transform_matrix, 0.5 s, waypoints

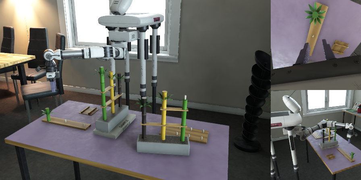R 853 -132 243, 0 0 -100, -81 -59 0, 35. Base. Camera 1880 989 761, -83 -43 -35, -45 89 -1
matrix: 0.587 -0.809 -0.005 0.853 -0.809 -0.587 0.002 -0.132 -0.004 0.003 -1.000 0.243; gripper: 0.035
base: 0.000 0.000 0.000

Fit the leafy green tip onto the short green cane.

matrix: 0.587 -0.810 0.000 0.879 -0.810 -0.587 0.000 -0.193 0.000 0.000 -1.000 0.134
